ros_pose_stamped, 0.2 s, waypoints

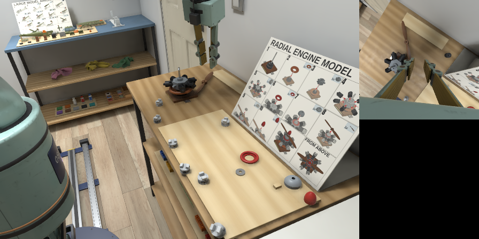R 733 167 971, 13 18 -98, 46 -88 -10, 36. Camera 292 -753 1353, 26 80 -53, 93 -36 -9
pose: {position: {x: 0.7331, y: 0.1673, z: 0.9711}, orientation: {x: -0.967, y: -0.230, z: -0.083, w: 0.072}}
gripper: {position: 0.0355}

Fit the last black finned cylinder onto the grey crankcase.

pose: {position: {x: 0.7515, y: 0.1531, z: 0.9621}, orientation: {x: -0.944, y: -0.324, z: -0.023, w: 0.059}}
